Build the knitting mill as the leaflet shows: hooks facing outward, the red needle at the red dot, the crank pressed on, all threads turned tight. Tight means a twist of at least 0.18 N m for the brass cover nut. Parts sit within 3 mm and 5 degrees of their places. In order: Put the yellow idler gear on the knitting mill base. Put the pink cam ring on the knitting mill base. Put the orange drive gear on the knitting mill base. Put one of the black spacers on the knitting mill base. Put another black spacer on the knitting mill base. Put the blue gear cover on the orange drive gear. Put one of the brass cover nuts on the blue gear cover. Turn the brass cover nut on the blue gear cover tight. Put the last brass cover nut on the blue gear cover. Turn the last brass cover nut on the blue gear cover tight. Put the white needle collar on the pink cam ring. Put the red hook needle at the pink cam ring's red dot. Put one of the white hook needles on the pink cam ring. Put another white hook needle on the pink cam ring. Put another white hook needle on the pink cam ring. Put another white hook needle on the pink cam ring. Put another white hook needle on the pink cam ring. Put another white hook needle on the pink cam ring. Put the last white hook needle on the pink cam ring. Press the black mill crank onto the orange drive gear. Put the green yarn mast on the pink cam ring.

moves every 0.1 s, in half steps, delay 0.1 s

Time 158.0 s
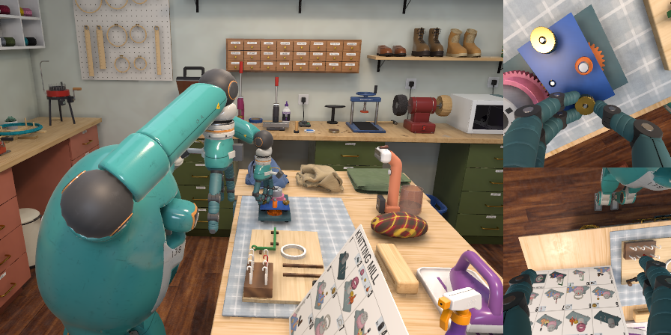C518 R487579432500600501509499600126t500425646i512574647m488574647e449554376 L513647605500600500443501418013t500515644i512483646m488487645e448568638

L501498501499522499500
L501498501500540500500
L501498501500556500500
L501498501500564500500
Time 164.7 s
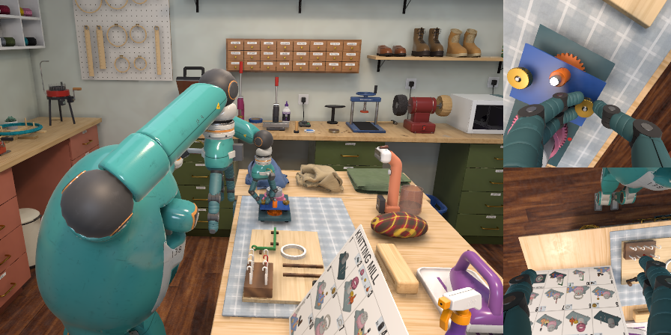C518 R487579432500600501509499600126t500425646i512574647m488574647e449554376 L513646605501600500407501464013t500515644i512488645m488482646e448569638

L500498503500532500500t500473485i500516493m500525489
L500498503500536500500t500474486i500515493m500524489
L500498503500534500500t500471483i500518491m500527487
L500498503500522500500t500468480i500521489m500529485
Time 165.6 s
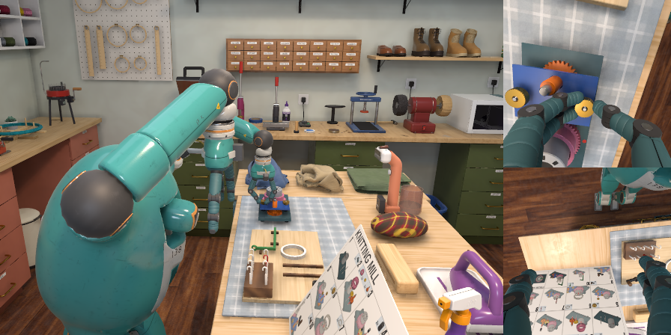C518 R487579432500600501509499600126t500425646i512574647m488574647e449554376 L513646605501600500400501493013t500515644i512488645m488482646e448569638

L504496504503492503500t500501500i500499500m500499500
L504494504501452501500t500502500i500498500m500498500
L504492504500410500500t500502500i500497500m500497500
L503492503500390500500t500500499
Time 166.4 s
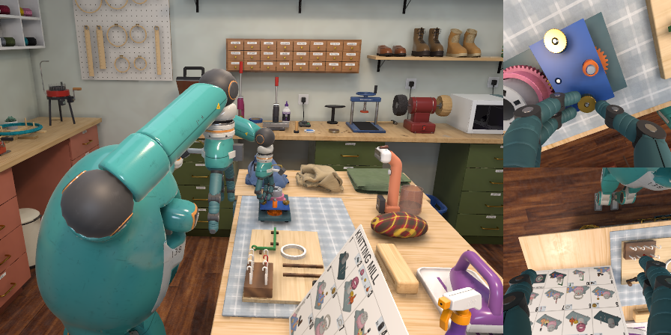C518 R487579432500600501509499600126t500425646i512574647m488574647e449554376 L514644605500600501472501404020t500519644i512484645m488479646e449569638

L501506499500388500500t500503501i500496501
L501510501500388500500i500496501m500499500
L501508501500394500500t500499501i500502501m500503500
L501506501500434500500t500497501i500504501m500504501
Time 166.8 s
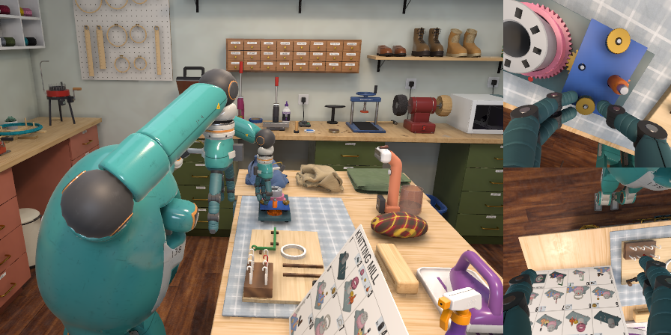C518 R487579432500600501509499600126t500425646i512574647m488574647e449554376 L515646605500600501552501414025t500521645i512480646m488479646e450570638

L500502500500478500500
L500502500500496500500t500496500i500505500m500499500
Lt500494498i500505498m500505498
Lt500481491i500515493m500516493
Lt500474486i500521490m500524490
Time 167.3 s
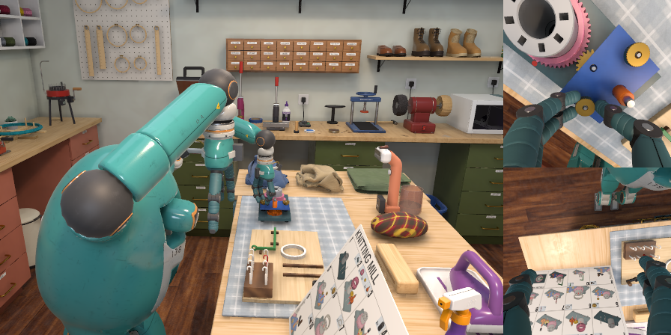C518 R487579432500600501509499600126t500425646i512574647m488574647e449554376 L515646606500600501560501420018t500517645i512484647m488481647e450571638

Li500519491m500522491
Lt500475487i500519492m500522491
Lt500474487i500519492m500523491
Lt500474486
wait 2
L500498500500510500500t500475487i500518492m500522491
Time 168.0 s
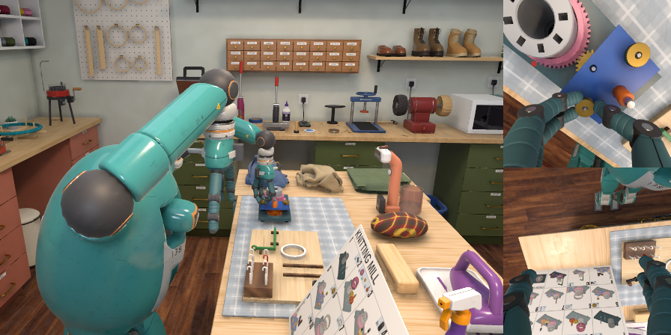C518 R487579432500600501509499600126t500425646i512574647m488574647e449554376 L515646606500600501560501420014t500516644i512487646m488482646e450571638

L501498499500522500500
L501498499500540500500
L500498500500556497500
L500498500500564497500
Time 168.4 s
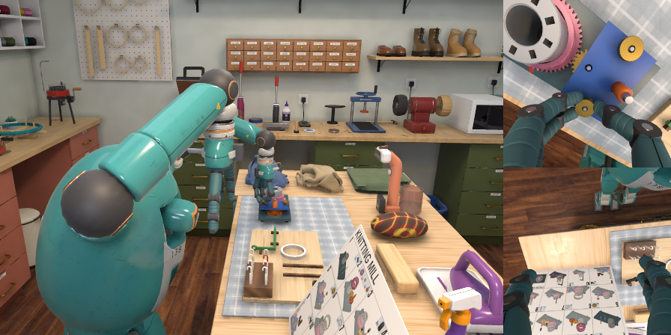C518 R487579432500600501509499600126t500425646i512574647m488574647e449554376 L515646605500600501541501409014t500516644i512487646m488482646e450571638

L500498500500566500500
L500498500500566500500t500473485i500519491m500524489
L500498500500560500500t500470482i500522489m500527487
L500498500500538500500t500467480i500524488m500529486
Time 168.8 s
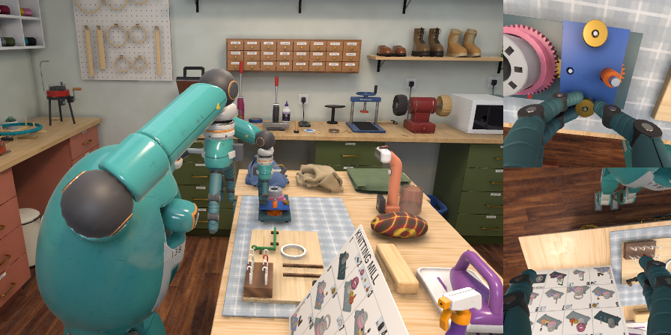C518 R487579432500600501509499600126t500425646i512574647m488574647e449554376 L514646605500600501492501400014t500516644i512487645m488482646e450571638

L501498501499518499500
L501498501499520499500
L499498501500530500500
L499498501500536500500
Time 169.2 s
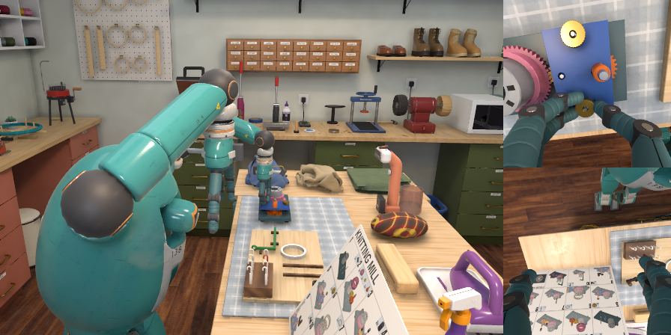C518 R487579432500600501509499600126t500425646i512574647m488574647e449554376 L514646605501600500472500404013t500516644i512488645m488483646e449570638

L500498503500536500500
L500498503500522500500
Lt500468480i500522489
hold
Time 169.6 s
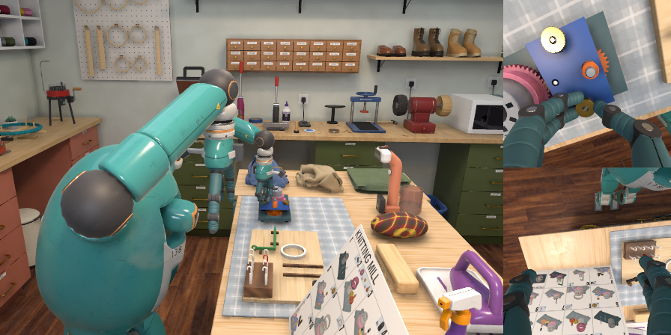C518 R487579432500600501509499600126t500425646i512574647m488574647e449554376 L514646605501600500453500412013t500516644i512488645m488483646e449570638

hold
L500498500500510500500
L500498500500524500500
L500498500500544500500
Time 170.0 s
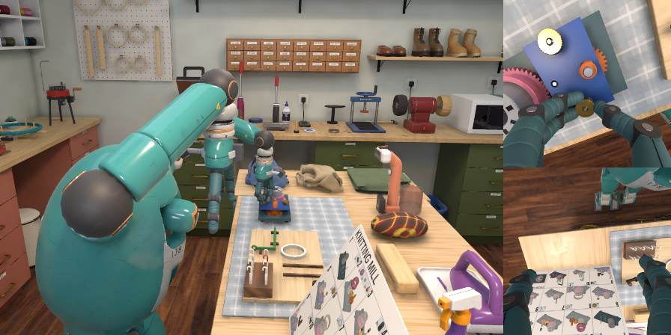C518 R487579432500600501509499600126t500425646i512574647m488574647e449554376 L514646605500600500446500416013t500516644i512488645m488483646e449570638

L500498500500556500500
L499498501500554500500
L499498501499546499500
L499498501499542499500
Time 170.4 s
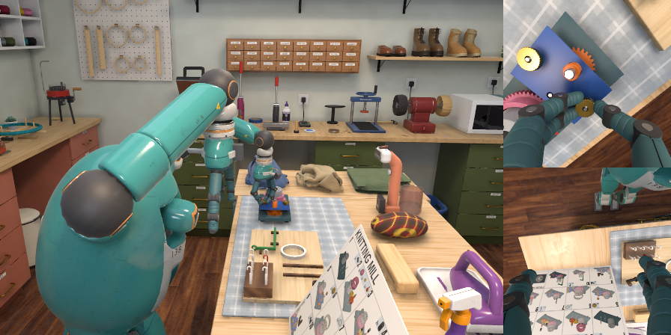C518 R487579432500600501509499600126t500425646i512574647m488574647e449554376 L514646605501600500418500442013t500516644i512488645m488483646e449570638

L500498500500536500500
L501498501500522500500
hold
L501498501500502500500
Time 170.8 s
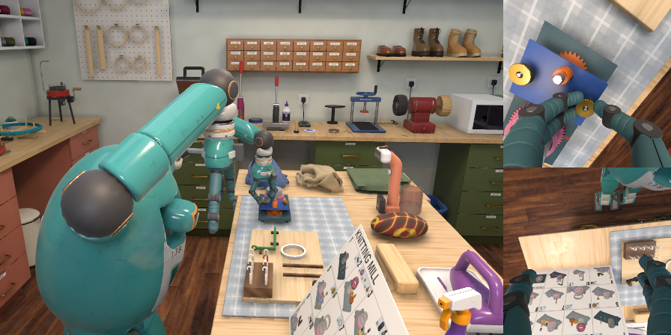C518 R487579432500600501509499600126t500425646i512574647m488574647e449554376 L514646605501600500410501457014t500516644i512488645m488483646e449570638

hold
L501498501500504500500
L500498500500518500500
L500498500500532500500
L501498501500524500500
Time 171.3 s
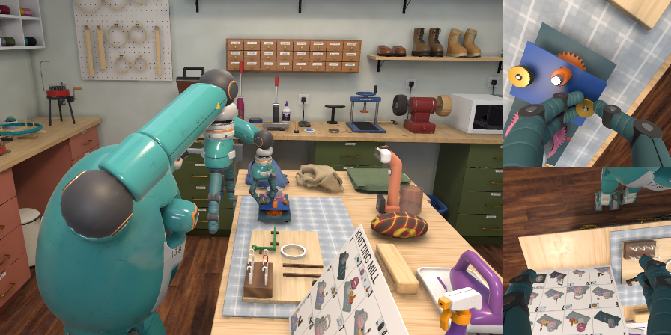C518 R487579432500600501509499600126t500425646i512574647m488574647e449554376 L514646605501600500406501466013t500515644i512490645m488482646e449570638

Li500514494m500531485
L500498506
Lt500469482i500511495m500530485
Lt500476488i500509496m500523490
L501498507501500501500t500492497i500503499m500508498
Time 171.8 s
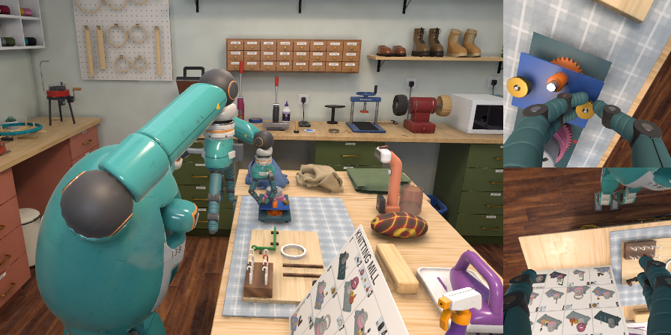C518 R487579432500600501509499600126t500425646i512574647m488574647e449554376 L514646604501600499404501472011t500515644i512493644m488482646e449570638

L501496510503494503500t500501500i500499500m500499500
L501494510501458501500t500502500i500498500m500498500
L500492508501418501500t500502500i500497500m500497500
L500490508501400501500t500501499m500497499
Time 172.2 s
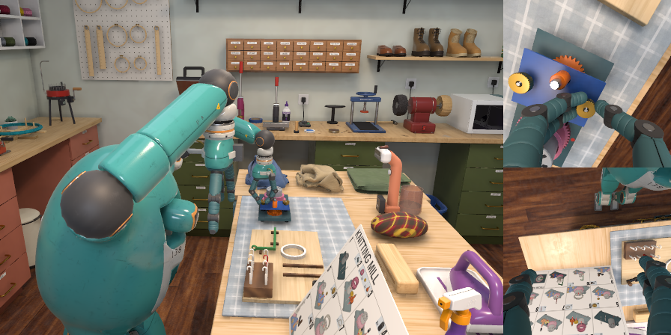C518 R487579432500600501509499600126t500425646i512574647m488574647e449554376 L514645605500600500412500453016t500519645i512492644m488480647e449570638

L498494504500396500500t500501499i500498500m500498500
L499496501500394500500m500500499
L500498500500394500500t500500499i500499499m500501500
L500502500500398500500t500499500
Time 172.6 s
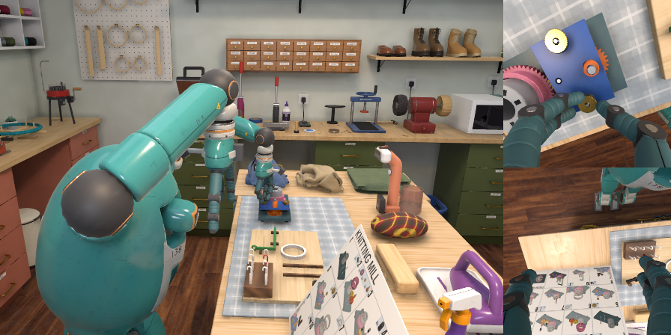C518 R487579432500600501509499600126t500425646i512574647m488574647e449554376 L514644606500600501470501404020t500520644i512488645m488478646e449570638

L501506499500398500500
L501510499500398500500
L500510500499404501500t500500502i500494503m500503501
L497508500499440501500t500499501m500504500
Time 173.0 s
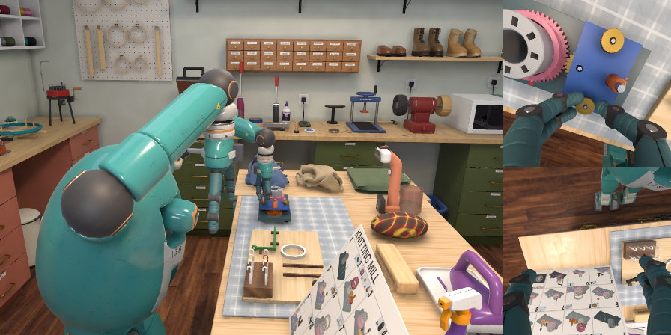C518 R487579432500600501509499600126t500425646i512574647m488574647e449554376 L515645606501600501545501411018t500519644i512489643m488479646e450571638

Lt500498501m500499500
Lt500496500m500499499
L500500500500500500500t500493498i500505499m500507498
Lt500479490i500518493m500519493
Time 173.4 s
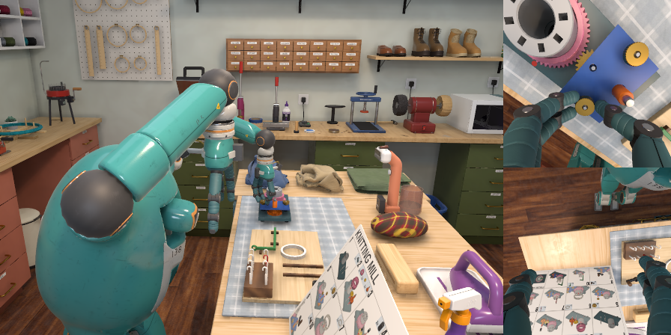C518 R487579432500600501509499600126t500425646i512574647m488574647e449554376 L515646605500600500560500420018t500517645i512483646m488481646e450571638

Lt500477488i500521491m500521492
L500500500t500477487m500520492
Lt500474486i500520491m500522491
Lt500473485i500520491m500523490
Lt500470482i500523489m500527488
L500500500500502500500t500466477i500527486m500531485
L500498500500520500500t500464476i500527485m500532484
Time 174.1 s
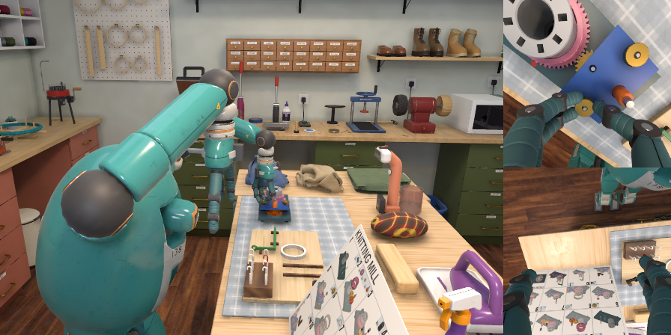C518 R487579432500600501509499600126t500425646i512574647m488574647e449554376 L515646606500600501560501420014t500515644i512487645m488482646e450571638

L500498500500536500500t500465476
L500498500500542500500t500465477i500526486
L500498500500540497500
L500498500500530497500
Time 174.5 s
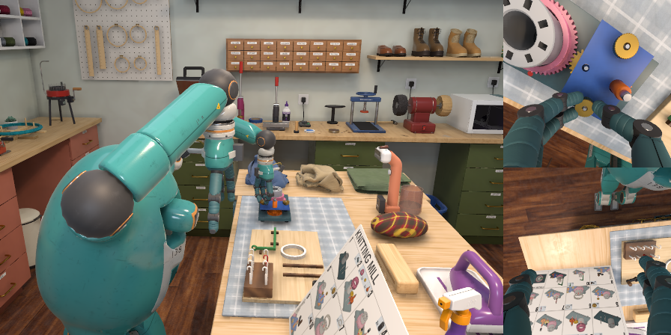C518 R487579432500600501509499600126t500425646i512574647m488574647e449554376 L515646605500600501538501407013t500515644i512487645m488482646e450571638

L500500500500498500500
hold
hold
hold
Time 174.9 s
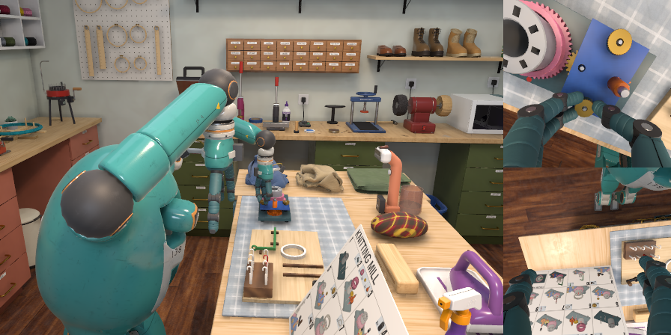C518 R487579432500600501509499600126t500425646i512574647m488574647e449554376 L515646605500600501536501407013t500515644i512488645m488482646e450572638

hold
L500500500500510500500
L500500500500520500500
L500500500500528500500
L499500499499532499500
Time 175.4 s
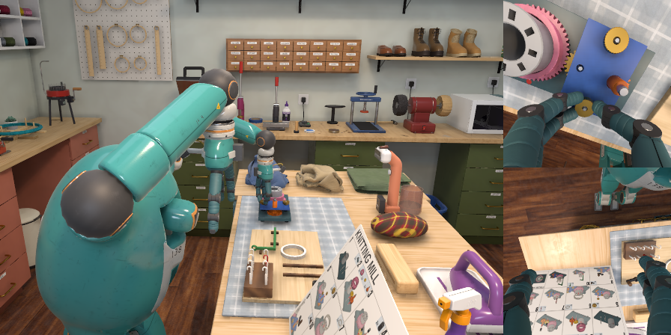C518 R487579432500600501509499600126t500425646i512574647m488574647e449554376 L515646605500600501527501404013t500515644i512487645m488482646e450572638

L500500500499522499500
L500500500500510500500
hold
hold
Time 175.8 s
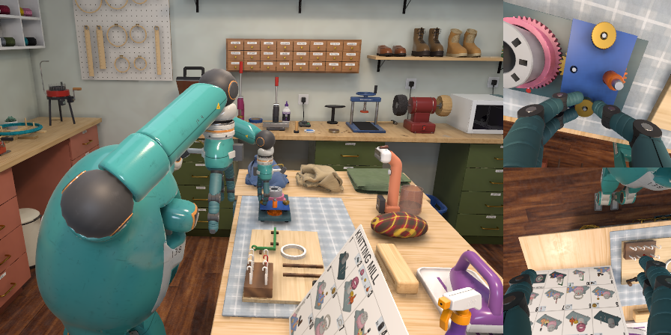C518 R487579432500600501509499600126t500425646i512574647m488574647e449554376 L515646605500600501515501401013t500515644i512487645m488482646e450572638

Lt500481490i500514494m500517493
Lt500501500i500501500m500501500
Lt500501500i500499500m500499500
L500500500t500502500i500498500m500497500
Lt500502500i500497500m500497500
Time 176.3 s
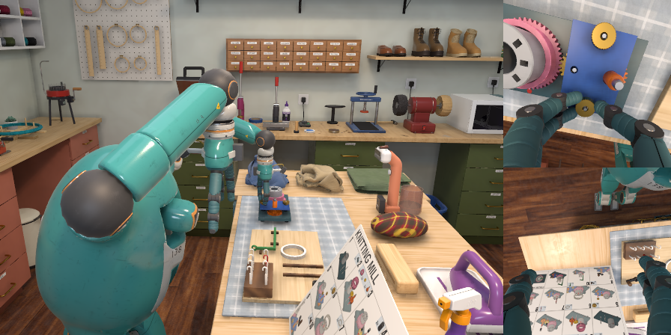C518 R487579432500600501509499600126t500425646i512574647m488574647e449554376 L515646605500600501514501401019t500518644i512485645m488479646e450572638

Lt500502500i500497500
Lt500502500m500498500
Lm500500499
Lm500501500
Lt500502500i500497500m500501500
L500494500t500503501i500496501m500500501
L500482500i500496501m500499501
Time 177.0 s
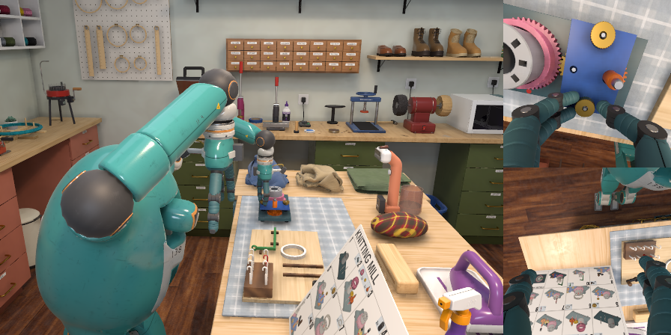C518 R487579432500600501509499600126t500425646i512574647m488574647e449554376 L515646605500600501514501401025t500521644i512481646m488478646e450571638

L500458500t500502501i500497501
L500434500
L506434476500502500500t500509500i500491500m500492500
L516460437500506500500t500517500i500483500m500484500
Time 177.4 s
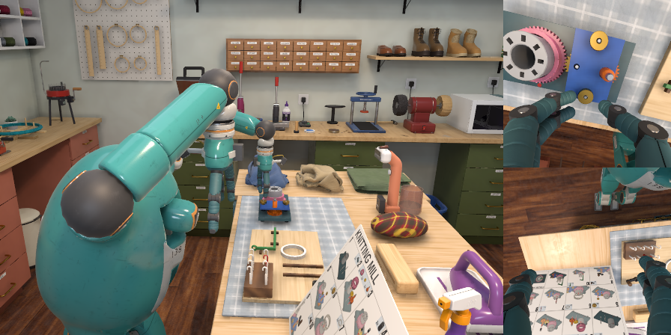C518 R487579432500600501509499600126t500425646i512574647m488574647e449554376 L515634603501600501514501401031t500524645i512477647m488476647e449569638

L525488411500506500500t500524500i500476500m500476500
L528508402500506500500t500524500i500475500m500476500
L527518401500508500500
L525522399500508500500
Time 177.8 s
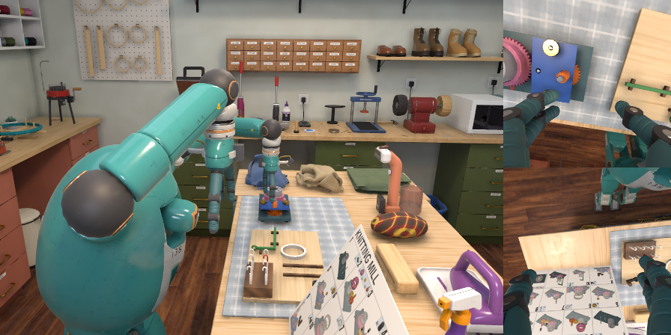C518 R487579432500600501509499600126t500425646i512574647m488574647e449554376 L521634582500600500508500400083t500551646i512451647m488451647e469587634

L527524401500506500500
L528526400499506501500i500499500e581530441
L528524400499508501500e574512439
L527522401499508499500
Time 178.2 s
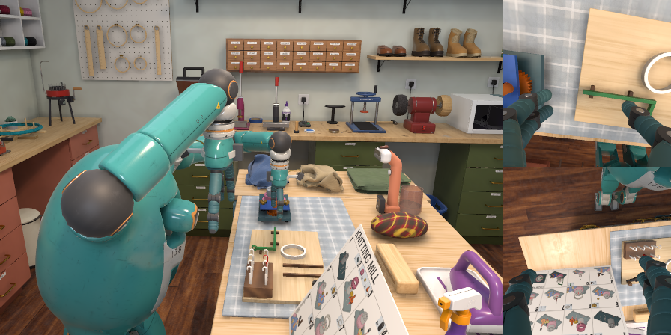C518 R487579432500600501509499600126t500425646i512574647m488574647e449554376 L527639560500600500503500400089t500553645i512447647m488448647e487595621

L527524401499506499500e565516429
L527524401499506499500e559504425
L526524407500506500500e551508425
L523526415499506501500
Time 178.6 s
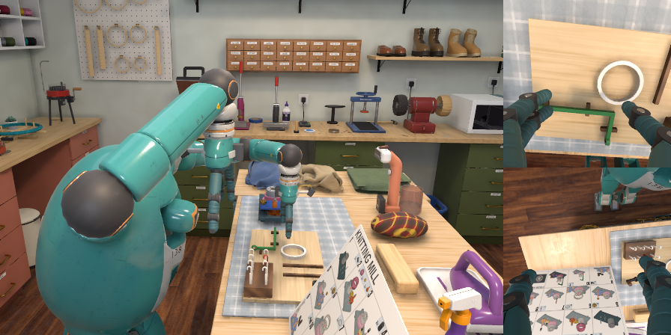C518 R487579432500600501509499600126t500425646i512574647m488574647e449554376 L533645538500600501498501400089t500554645i512447647m488448647e501598604

L518526436499506499500
L507528469
L503520492
L500510500
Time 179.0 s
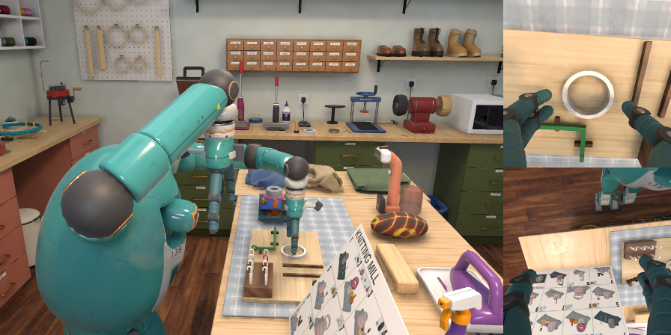C518 R487579432500600501509499600126t500425646i512574647m488574647e449554376 L535651529500600500495500400089t500554645i512447647m488448647e504601596

hold
hold
L501508499
L501516499
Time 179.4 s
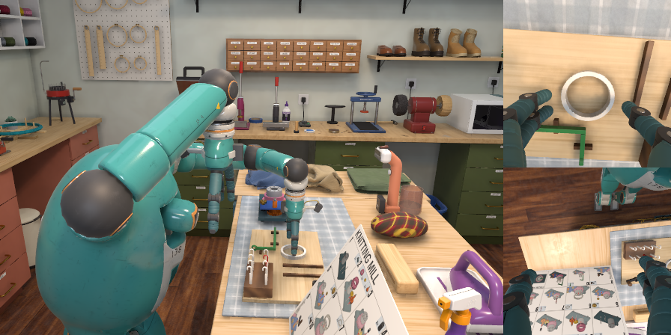C518 R487579432500600501509499600126t500425646i512574647m488574647e449554376 L536651529500600500495500400089t500554645i512447647m488448647e504601596

L501522499
L501524499
L500518500
L500510500
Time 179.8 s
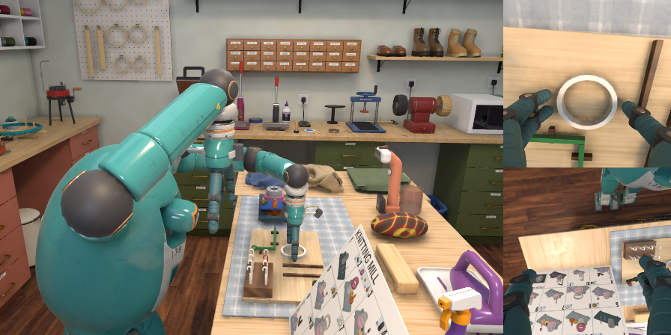C518 R487579432500600501509499600126t500425646i512574647m488574647e449554376 L536656529500600500495500400089t500554645i512447647m488448647e504604596

hold
L500502500499498501500
Lt500495500i500504500m500503500
L500500500500500500500t500494500i500510500m500510500
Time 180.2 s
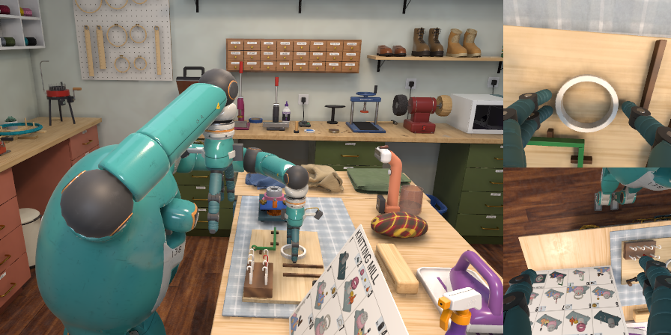C518 R487579432500600501509499600126t500425646i512574647m488574647e449554376 L536656529500600500496500400088t500553645i512448647m488448647e504604596

hold
L499500499i500505500m500504500
Li500503500m500504500
Lt500494500i500507499m500506499
Lt500473496i500523497m500522497
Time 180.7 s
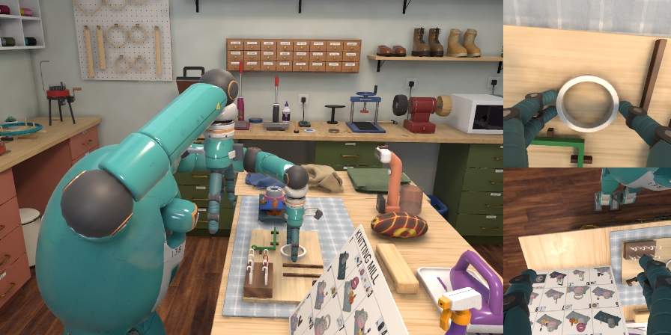C518 R487579432500600501509499600126t500425646i512574647m488574647e449554376 L536656529500600500496500400077t500549645i512455647m488455647e504604596

Lt500455488i500536492m500535493
Lt500455487
Lt500458489m500532493
Lt500465492i500529494m500527495
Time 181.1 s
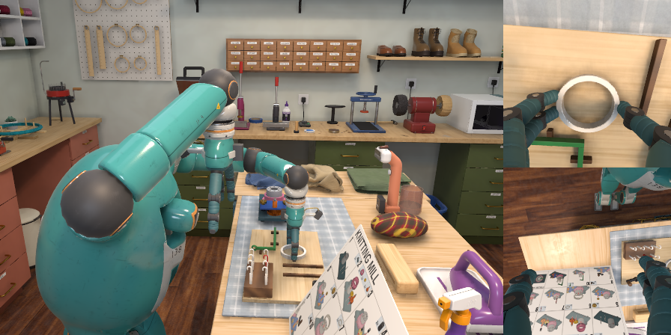C518 R487579432500600501509499600126t500425646i512574647m488574647e449554376 L536656529500600500496500400071t500546645i512458646m488458646e504604596

Lt500472496i500524497m500522497
Lt500479498i500519498m500517498
L500498500t500486499i500513499m500511499
L500488500t500492500i500509500m500507500
L500474503
L499452511t500489500i500511500m500508500
L497438527t500484499i500514499m500512499
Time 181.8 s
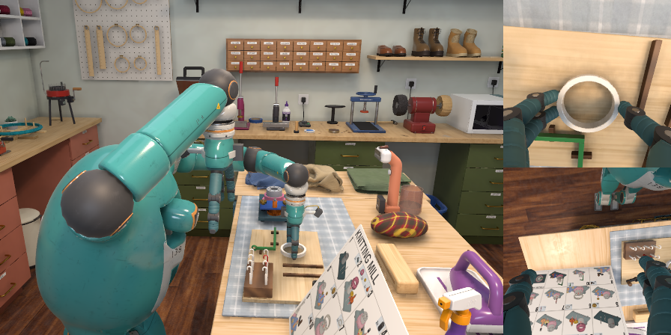C518 R487579432500600501509499600126t500425646i512574647m488574647e449554376 L535652530500600500496500400073t500548645i512457647m488458647e504601597

L493444555t500481498i500516498m500514499
L491460583
L490474600i500515498m500513499
L490480603t500483499i500514498m500512499
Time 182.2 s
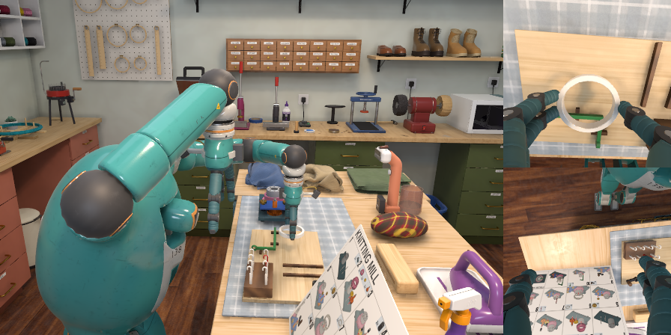C518 R487579432500600501509499600126t500425646i512574647m488574647e449554376 L534641543500600500496500400072t500547645i512458647m488458647e497595610

L490484603
L490486600t500485499i500513498m500511499
L490486600m500510499
L490484600i500512499
